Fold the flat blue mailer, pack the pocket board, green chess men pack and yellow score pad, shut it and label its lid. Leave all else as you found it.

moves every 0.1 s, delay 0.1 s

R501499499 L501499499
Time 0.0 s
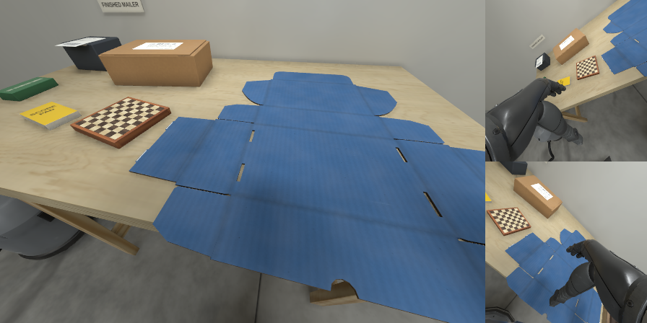C547 R500494277500600500503500600096t515488623i521606624m504606625r487607622l472604602e569484251 L415493258500600500497500400096t515512623i521394624m504394625r487393622l472396602e380500191 E502518

R501498498 L501497498
R501494497e499496499 L501494497e500495498
R501489496501500500500e500491498 L501489496501500500500e499490495
R501484496e500486497 L501485496e498484493
R501482496e501483496 L501482496e498479492
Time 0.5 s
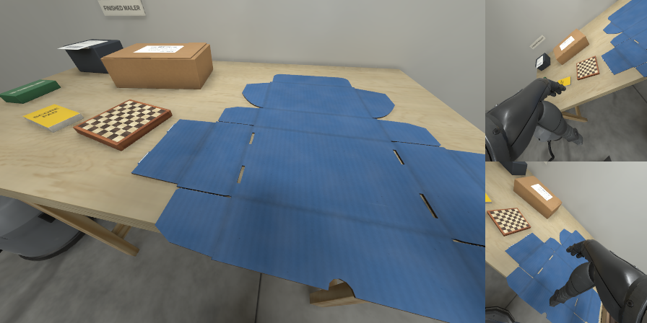C546 R500494277500600500503500600096t515488623i521606624m504606625r487607622l472604602e568484251 L415493258500600500497500400096t515512623i521394624m504394625r487393622l472396602e380500191 E502518

R501480498e501479495 L501480498e499474491
R501476498501500500500e501476493 L501476498e499470490
R501473498e500474492 L501473498501500500500e500468490
R501470498e498473492 L501470498e502466490
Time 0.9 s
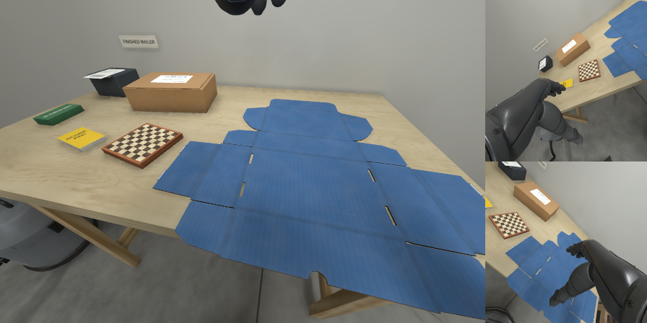C542 R501499284500600501503499600096t515488623i521606624m504606625r487607622l472604602e569489257 L415498265500600500497500400096t515512623i521394624m504394625r487393622l472396602e380504195 E502518

R501472499e499474492 L501472499e501467491
R501474500e499474492 L501473500e501468492
R501478500e501476493 L501477500e499471492
R501478499e501477493 L501478499e499471492
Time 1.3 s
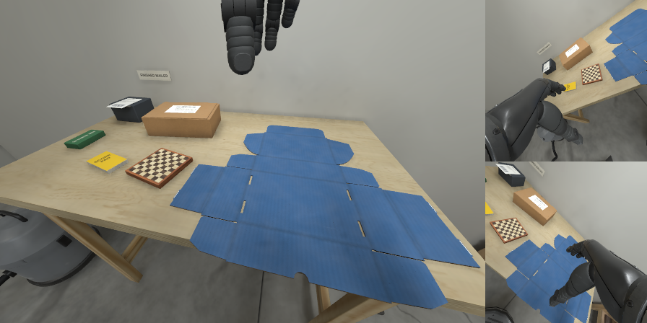C537 R501503294500600501503499600096t515488623i521606624m504606625r487607622l472604602e569494263 L415503275500600501497501400096t515512623i521394624m504394625r487393622l472396602e381506202 E502518

R501477499e501476493 L501477499e499471492
R501475499e500475492 L501475499e500470492
R502476499e500476492 L502475499e501470492
R502478499e500477493 L502477499e500472493
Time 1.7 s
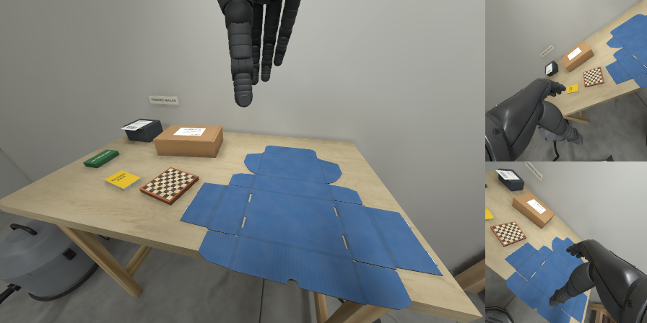C533 R501508303500600501503499600096t515488623i521606624m504606625r487607622l472604602e570498269 L416508284500600501497501400096t515512623i521394624m504394625r487393622l472396602e381508208 E502518

R501477500e499476492 L501477499e500472493
R501477500e499476492 L501477500e500472494
R501477499e499477493 L501477500e501472494
R501478499e499478494 L501477500e500473494
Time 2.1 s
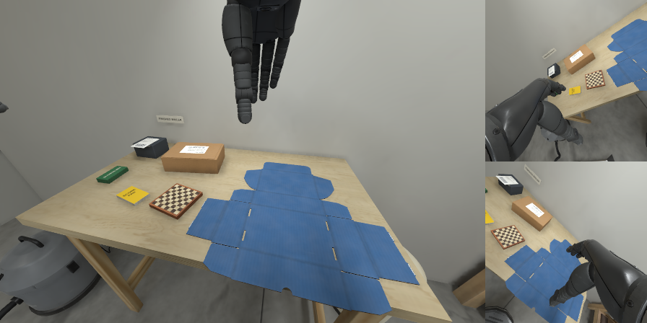C530 R502512311500600501503499600096t515488623i521606624m504606625r487607622l472604602e570501274 L416511292500600501497501400096t515512623i521394624m504394625r487393622l472396602e382508213 E502518

R501477500e498477493 L501476500e501472495
R501477500e498477493 L501476500e501472495
R501477500e498477494 L501477500e501473496
R501478500e499478494 L501478500e500474496
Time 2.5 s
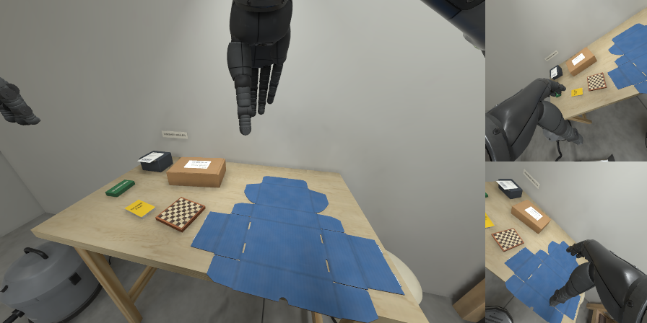C527 R502515318500600501504499600096t515488623i521606624m504606625r487607622l472604602e570504278 L416514300500600501497501400096t515512623i521394624m504394625r487393622l472396602e383509218 E502518

R501478500e499477494 L501478500e500474496
R502477501e498477495 L502477500e501473497
R502477501e498477495 L502477500e501473497
R502477501e498477495 L502477501e501473498
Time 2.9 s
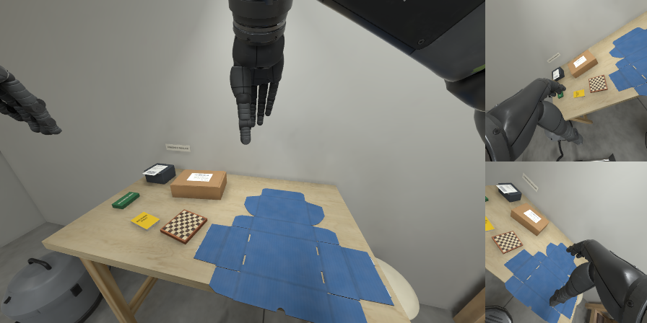C524 R502517324500600501504499600096t515488623i521606624m504606625r487607622l472604602e570506282 L417516306500600501497501400096t515512623i521394624m504394625r487393622l472396602e384509223 E502518

R501477501499500500500e498477495 L501476501e501473498
R501476501e497477496 L501475501e502473498
R501479501e498478496 L501478500500500500500e501475498
R501478500e499478496 L501478501e501476499
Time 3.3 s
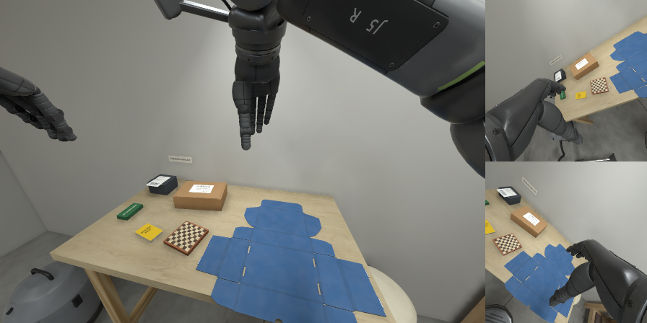C522 R502519330500600500504500600096t515488623i521606624m504606625r487607622l472604602e569507285 L417518312500600501496501400096t515512623i521394624m504394625r487393622l472396602e384509227 E502518

R502478500e499479497 L501478501e500476500
R502478501e499479498 L502478501e500476500
R502478501e499478497 L502478501499500500500e500475500
R501478501e499478497 L502478501e501476500
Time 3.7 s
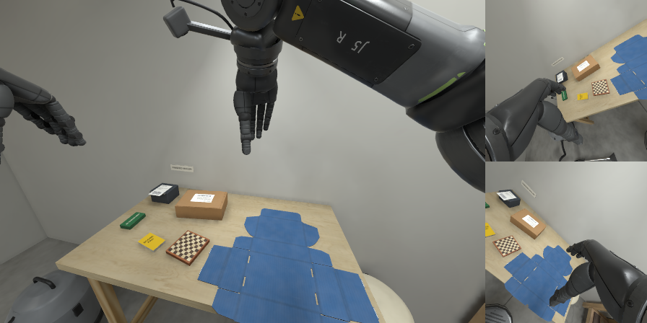C520 R503520334500600500504500600096t515488623i521606624m504606625r487607622l472604602e569509288 L417519316500600501496501400096t515512623i521394624m504394625r487393622l472396602e385509230 E502518

R501478501e499478498 L501477500e500477499
R501478501e499478499 L501476500e500476499
R502477501e499477499 L501476501e500476500
R502477500e499477499 L502477501e500476500
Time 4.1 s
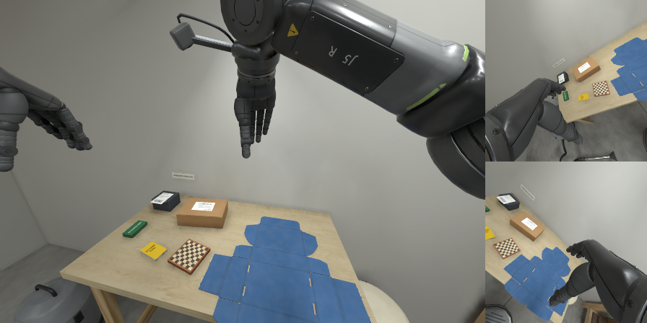C519 R503521337500600500504500600096t515488623i521606624m504606625r487607622l472604602e569509289 L417520318500600500496500400096t515512623i521394624m504394625r487393622l472396602e385509233 E502518

R502480500e500479500 L502480501e498478500
R501484500e501481501 L502483500e497481500
R501487501e501485501 L501487500e497486500
R501490501e500490501 L501490500e498491501
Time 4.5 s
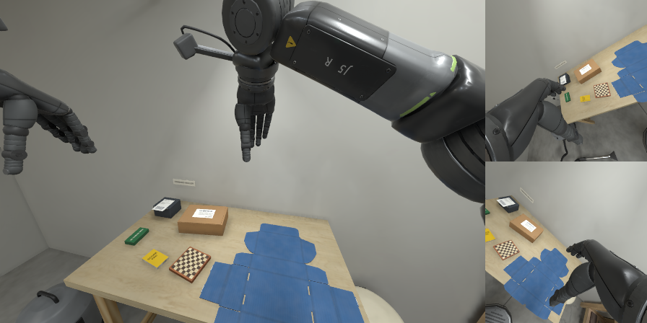C519 R503523338500600500504500600096t515488623i521606624m504606625r487607622l472604602e569511291 L417522320500600500496500400096t515512623i521394624m504394625r487393622l472396602e385510234 E502518

hold
hold
hold
hold
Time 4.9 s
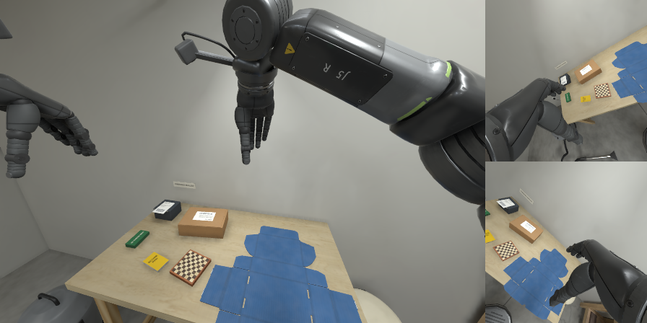C518 R503524339500600500504500600096t515488623i521606624m504606625r487607622l472604602e569511291 L417523320500600500496500400096t515512623i521394624m504394625r487393622l472396602e384510234 E502518

hold
hold
B500499498
B499496487
B497491471
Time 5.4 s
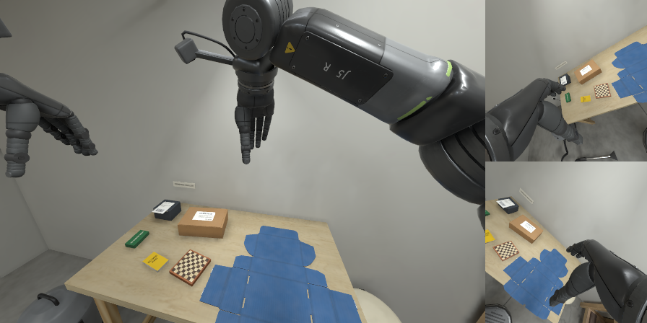C518 R503524339500600500504500600096t515488623i521606624m504606625r487607622l472604602e569511291 L417523320500600500496500400096t515512623i521394624m504394625r487393622l472396602e385510234 E502518

L504498499500500501500 B496486458
R506498498499500501500 B496485456
B497489467
hold
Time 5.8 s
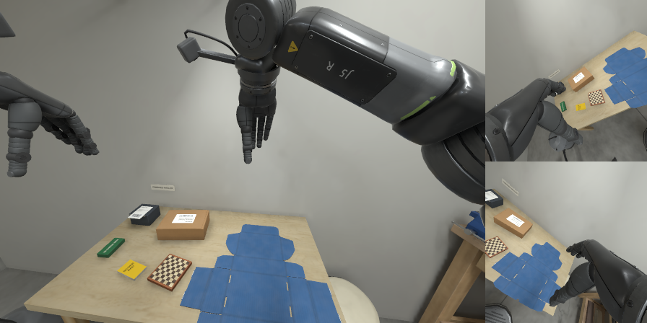C518 R504523339500600500504500600096t515488623i521606624m504606625r487607622l472604602e568511292 L418522320499600500496500400096t515512623i521394624m504394625r487393622l472396602e384510233 E502518

hold
hold
hold
hold
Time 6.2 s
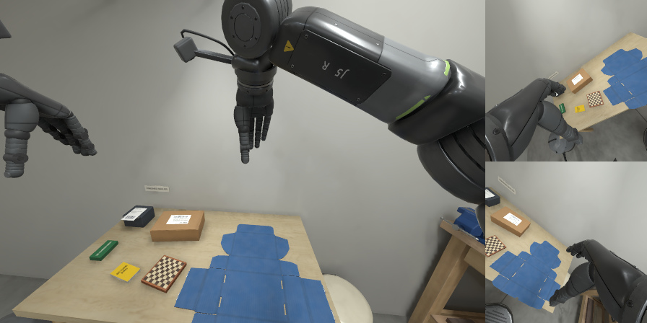C518 R502523339500600499504501600096t515488623i521606624m504606625r487607622l472604602e569511291 L417523320500600500496500400096t515512623i521394624m504394625r487393622l472396602e385510234 E502518

R507499500
hold
hold
hold
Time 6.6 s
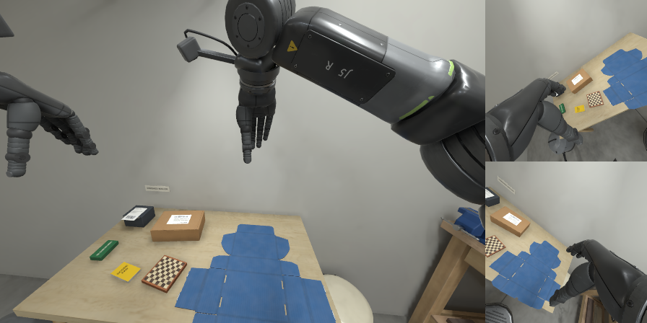C518 R503523339500600499504501600096t515488623i521606624m504606625r487607622l472604602e569511291 L418522320499600500496500400096t515512623i521394624m504394625r487393622l472396602e384510234 E502518

hold
hold
E500504
E497524
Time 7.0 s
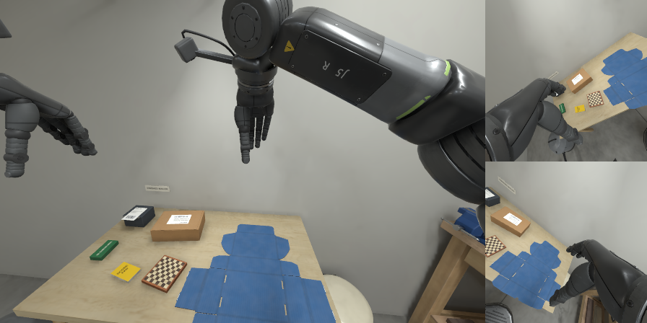C518 R503523339500600499504501600096t515488623i521606624m504606625r487607622l472604602e569511291 L417523320500600500496500400096t515512623i521394624m504394625r487393622l472396602e385510234 E502518

E494554
E490584
E489600
E489595
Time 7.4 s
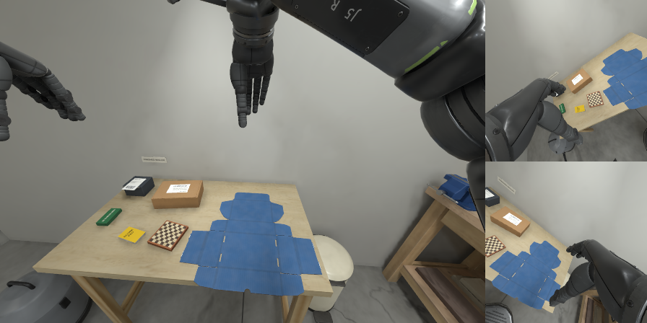C531 R500518339500600499501501600096t515488623i521606624m504606625r487607622l472604602e567506294 L415517319499600500499500400096t515512623i521394624m504394625r487393622l472396602e384505232 E501531

E492568
hold
hold
hold
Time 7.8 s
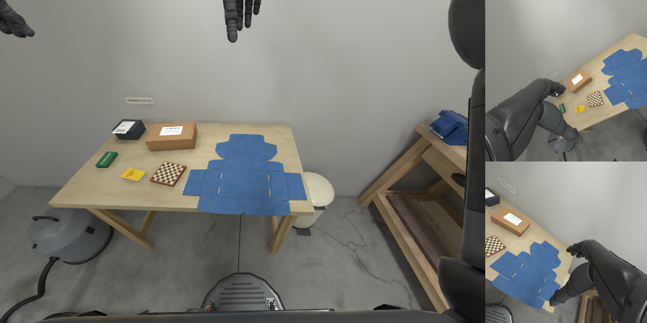C547 R496512342500600499498501600096t515488623i521606624m504606625r487607622l472604602e565500298 L412512318500600500503500400096t515512623i521394624m504394625r487393622l472396602e385499230 E499547

hold
hold
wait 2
Lt509495502i500496498m500499500
Lt540471500i501488494m500489498r500496499l500499499
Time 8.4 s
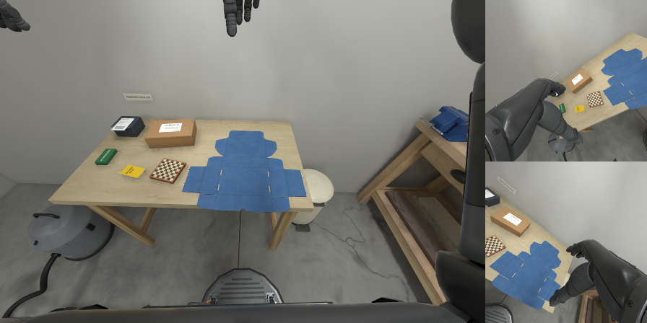C548 R496512342500600499497501600096t515488623i521606624m504606625r487607622l472604602e565500298 L412511318499600500503500400096t515512623i521394624m504394625r487393622l472396602e384499230 E499548

Lt558440485i504472483m500473493r498485494l497496497
Lt546417465i505465474m500466486r497477489l493488491
Lt504415453i505472477m500473485r496474484l490483485
Lt481442466i502487487m500485489l491485485
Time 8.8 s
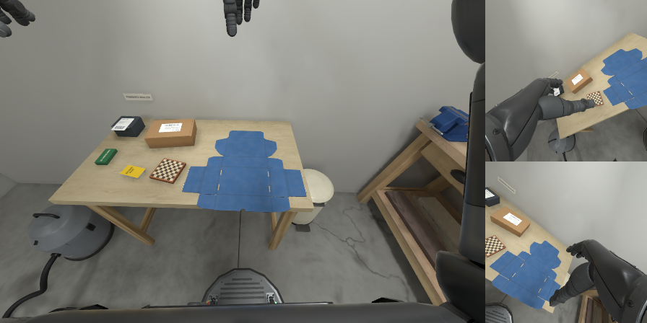C548 R496512342500600499497501600096t515488623i521606624m504606625r487607622l472604602e565500298 L412511318499600500503500400072t576455609i524370611m504367618r486378616l469393600e384499230 E499548

Lm500490491r498490491
Lt489491495i500497496m501493493r499492492
Lt494497499i501497496
Rt509505502i500504498m500501500 Lt497499500m500498498
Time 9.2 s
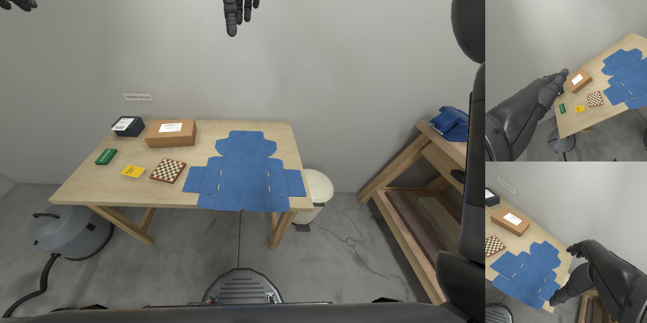C548 R496512342500600499497501600096t515488623i521606624m504606625r487607622l472604602e565500298 L412511318499600500503500400029t558398575i526359600m504349604r483359601l461380589e384499230 E499548

Rt540529500i501512494m500511498r500505499l500501499
Rt558560485i504528483m500526493r498515494l497504497 Lt500500499
Rt546583465i505535474m500534486r497523488l493512491
Rt504585453i505528477m500528485r496526484l490518485
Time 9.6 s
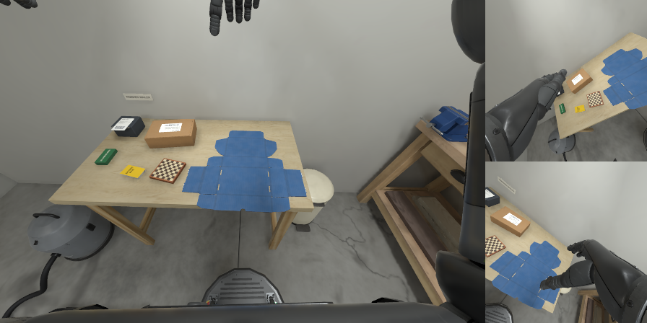C548 R496512342500600499497501600087t556516623i522617619m504620623r487613620l472604603e565500298 L412511318499600500503500400029t555397575i527359600m504347602r482355598l461380589e384499230 E499548

Rt481558466i502513487m501516488r497516489l491515485
Rm501510491r498513488 Lt500499500
Ri500503496m500507493
Rt495503499i501503496r499506494
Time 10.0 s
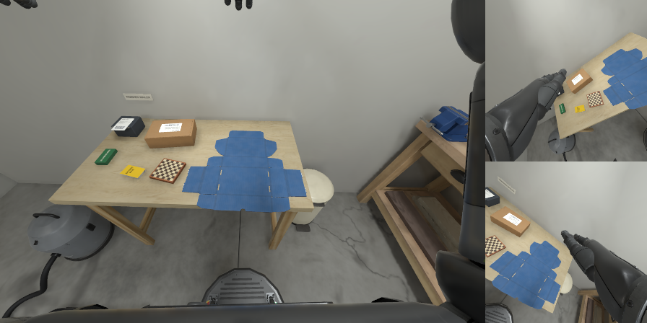C548 R496512342500600499497501600029t561601576i526641600m505649606r483639603l461620589e565500298 L412511318499600500503500400029t555396574i527359600m504347602r482355598l461380589e384499230 E499548

R501500500500500501500t497501500
R499502500499500503500t498501500 Lt501500500
R497506501497501506500t499501499
R493511502495502510500e505506504
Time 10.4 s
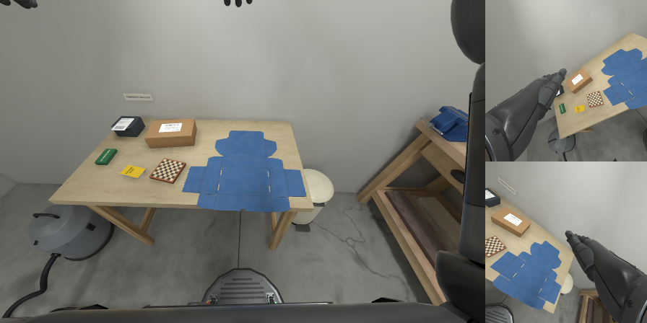C548 R496513342499600499497501600029t555603575i527641600m504653602r482645597l461620589e565500299 L412511318499600500503500400028t556396574i527359600m504347602r482355598l461380589e384499230 E499548

R490515503492503514500t501500499e508508505
R487517503490504519500e510511507 Lt498499500
R484520503487506523500t500499500e512516510
R482522502483509526500t499500500e514519511
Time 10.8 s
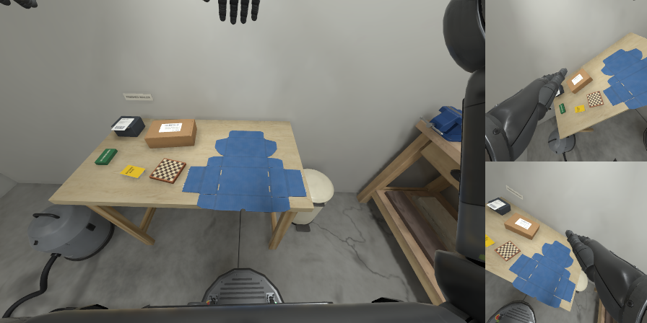C548 R491518342481598490500511599028t556604574i527641600m504653602r482645597l461620589e568503301 L412511318499600500503500400028t557396574i527359600m504347602r482355598l461380589e385499230 E499548

R480522501479511529500e516522512 Lt501500500
R480520500475514532500e518525512
R481517500470517534500e520528511
R482515500464520536500e522530510 Lt499500500
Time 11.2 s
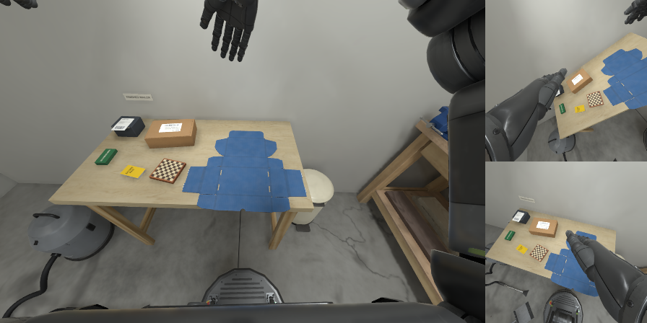C548 R481526342444578471505538592029t555604574i527641600m504653602r482645597l461620589e574512305 L412511318499600500503500400028t557396574i527359600m504347602r482355598l461380589e384499230 E499548

R486511503459522536500e523532508
R491509508453525537500e524535507 Lt499500500
R498507515448528536500e525538505 Lt498499500
R505508521442530535500e526537502
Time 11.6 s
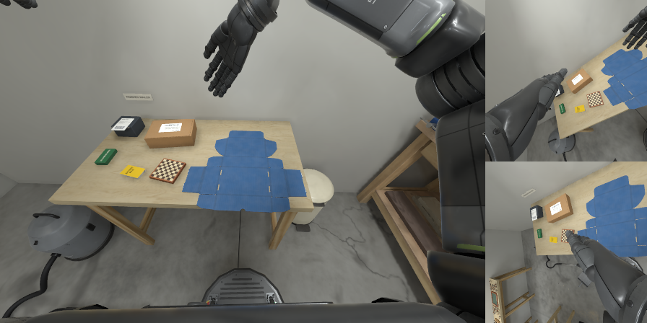C548 R473529343409522466498582558028t555604574i527641600m504653602r482645597l461620589e583524309 L412511318500600500503500400029t557397574i527359600m504347602r482355598l461380589e384499230 E499548

R513511528438530534500e526537499
R521518535434530534500e527540496 Lt501501500
R529527540432530533500e527539493 Lt501500500
R536538543429531532500
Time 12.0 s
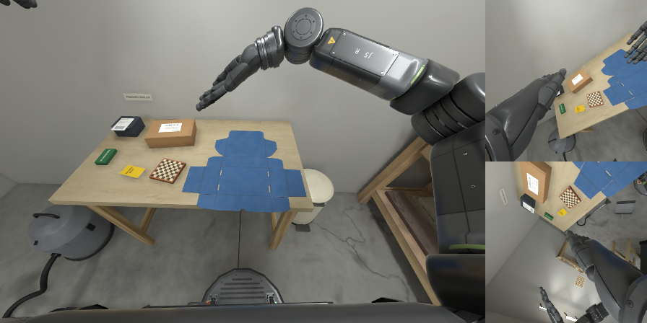C548 R476531356407466514464592486028t555604574i527641600m504653602r482645597l461620588e593539309 L411511318499600500503500400028t555396574i527359600m504347602r482355598l461380588e384499230 E499548

R543549542429531532500
R547561538430530532500
R551571532431531532500
R553579523433531530500
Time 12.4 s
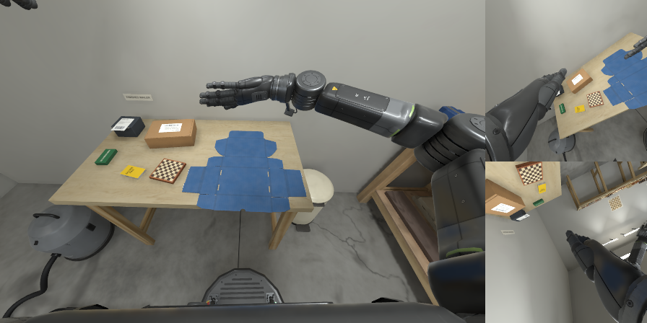C548 R493551375442480579419528448028t555604574i527641600m504653602r482645597l461621588e603554305 L411512318500600500503500400028t556396574i527359600m504347602r482355598l461379588e384499230 E499548

R554584513437532529500
R554587502440533528500e520525479
R555588493445534525500e519522478
R559588486450535522500e519518477
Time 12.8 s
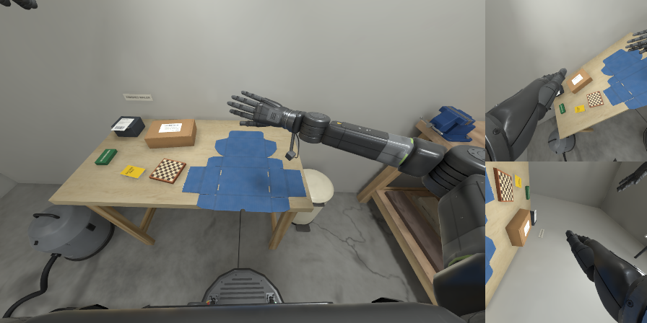C548 R515586382477543587408462495028t555604574i527641600m504653602r482645597l461621588e611565297 L411512318499600500503500400028t556396574i527359600m504347602r482355598l461379588e384499230 E499548

R561589479454537519500e518518476
R558581472459536515500
R551569467465532511500
R545560465470529509500
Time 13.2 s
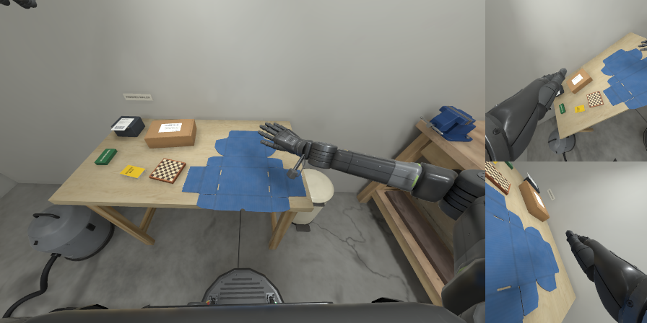C548 R538622374494586551434458563029t555604574i527641600m504653602r482645597l461621588e618572288 L411511318499600500503500400028t556396574i527359600m504347602r482355598l461379588e384499230 E499548

R536548466476525506500l500502497
R529537470481520504500
R522527476485515502500
R514517484490510502500l499502497
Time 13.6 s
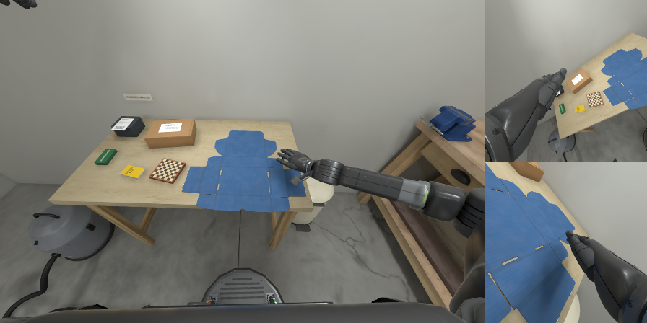C548 R554643359497598519466481592029t555604574i527641600m504653602r482645597l461621588e622576281 L411511318499600500503500400028t556396574i527359600m504347602r482355598l461379588e384499230 E499548

R507508492495505501500
R502502497498502500500
hold
hold
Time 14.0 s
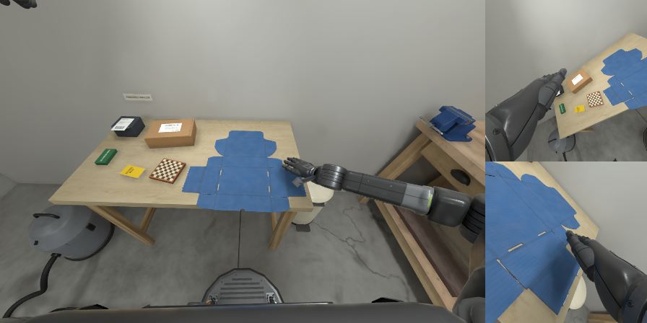C548 R558648355497599510475490596029t555604574i527641600m504653602r482645597l461621588e623576279 L411511318499600500503500400028t556396574i527359600m504347602r482355598l461379588e384499230 E499548

hold
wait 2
R501499500
Re500496502
hold
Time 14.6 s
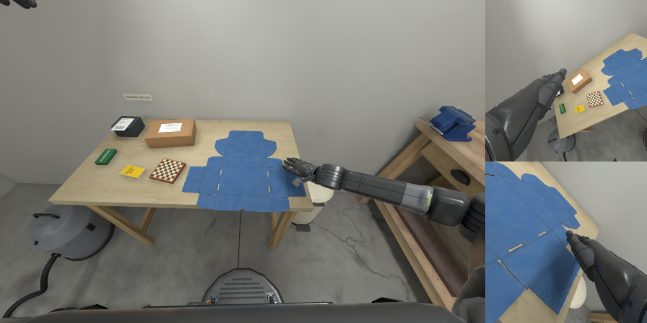C548 R558648355497599510475490596029t555604574i527641600m504653602r482645597l461621588e623576279 L411511318499600500503500400028t556396574i527359600m504347602r482355598l461379588e384499230 E499548

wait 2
R500499500
hold
L499501500
L495504502501501502500
L488510505502501503500
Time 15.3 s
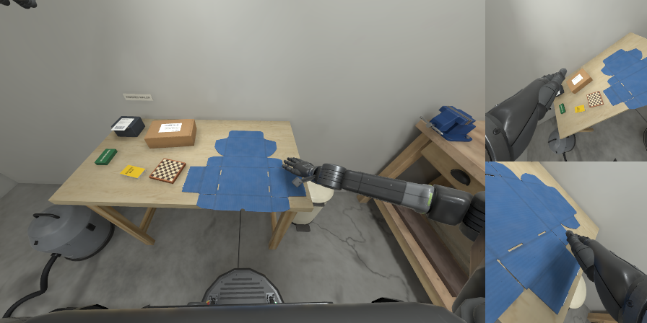C548 R558648355497599510475490596029t555604574i527641600m504653602r482645597l460621588e623575280 L411511318499600500503500400028t556396574i527359600m504347602r482355598l461379588e384499230 E499548

L481517507502502505500e492510497
L476525509503504507500e489514496
L472532511503506510500e486518496
L470539513504508511500e483524497
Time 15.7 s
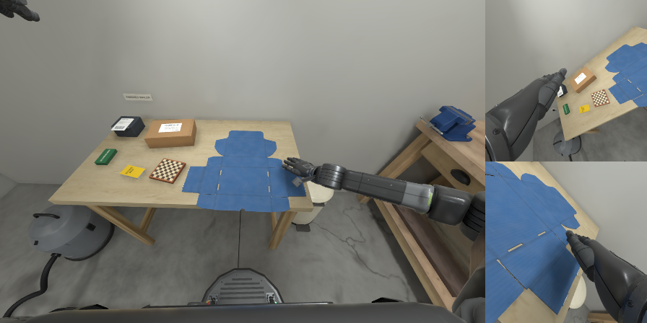C548 R558648355497599510475490596029t555604574i527641600m504653602r482645597l460621588e623575279 L404518321493600503500503400028t556396574i527359600m504347602r482355598l461379588e381503229 E499548

L469546515504510513500e481529497
L472553516505513515500e480534498
L479557516505516516500e481536499
L487562516506518515500e481542501
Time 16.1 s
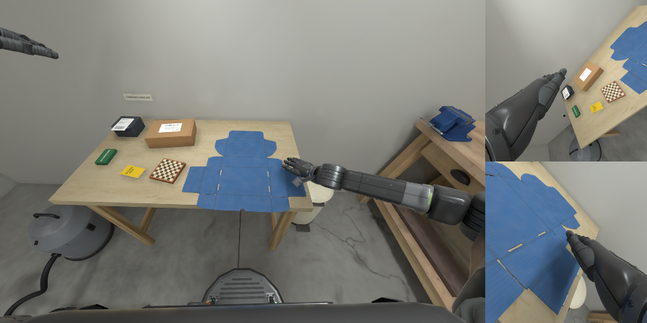C548 R558648355497599510475490596029t555604574i527642600m504653602r482645597l460621588e623575280 L392535327477597510485507401028t556396574i527359600m504347602r482355598l461379588e374514228 E499548

L496564517506519513500e482545503
L504564517506518511500e484547506
L511562517506516507500e487547509
L516560517506512501500e490547511
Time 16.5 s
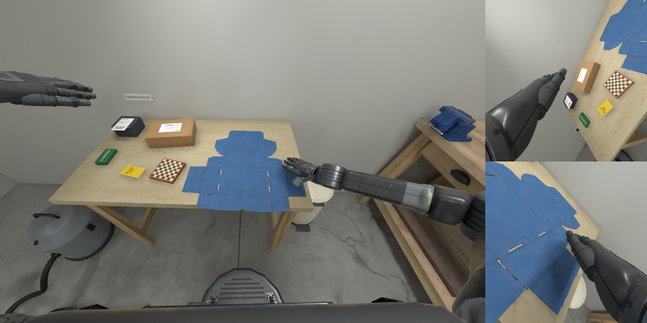C548 R558648355497599510475490596029t555604574i527642599m504653602r482645597l460621588e623575280 L388560334464590524460509409028t556396574i527359600m504347602r482355598l461379588e367531230 E499548

L519558518505508496500e493546515
L520557518502503492500e496545518
Re500501500 L521557519499499488500e499543521
L522557519497495486500e502541525
